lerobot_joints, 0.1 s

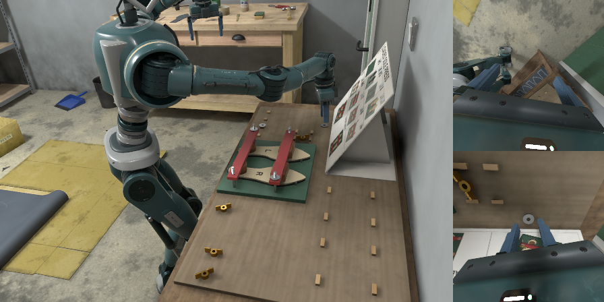R joints 77 13 -80 45 -107 84 -126, 628 -142 53, 6 -2 -100, 37 93 0, 38. L joints 98 73 -70 119 -74 113 133, 347 322 287, 0 1 -100, 99 -12 -1, 110. Torso joints 428. Base. Camera -94 -1243 730, 25 81 -53, 94 -34 -8
{"right_j1.pos": 76.7, "right_j2.pos": 12.6, "right_j3.pos": -79.6, "right_j4.pos": 44.9, "right_j5.pos": -107.5, "right_j6.pos": 83.5, "right_j7.pos": -126.3, "right_grip.pos": 34, "left_j1.pos": 98.0, "left_j2.pos": 72.9, "left_j3.pos": -70.2, "left_j4.pos": 119.5, "left_j5.pos": -73.6, "left_j6.pos": 112.8, "left_j7.pos": 133.2, "left_grip.pos": 100, "t1.pos": 428.1, "forward.pos": 0.0, "left.pos": 0.0, "turn_left.pos": 0.0}

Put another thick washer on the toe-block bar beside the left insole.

{"right_j1.pos": 76.6, "right_j2.pos": 12.7, "right_j3.pos": -79.7, "right_j4.pos": 45.3, "right_j5.pos": -107.8, "right_j6.pos": 83.2, "right_j7.pos": -125.9, "right_grip.pos": 34, "left_j1.pos": 98.0, "left_j2.pos": 72.9, "left_j3.pos": -70.2, "left_j4.pos": 119.5, "left_j5.pos": -73.6, "left_j6.pos": 112.8, "left_j7.pos": 133.2, "left_grip.pos": 100, "t1.pos": 428.1, "forward.pos": -0.2, "left.pos": 0.0, "turn_left.pos": 0.0}
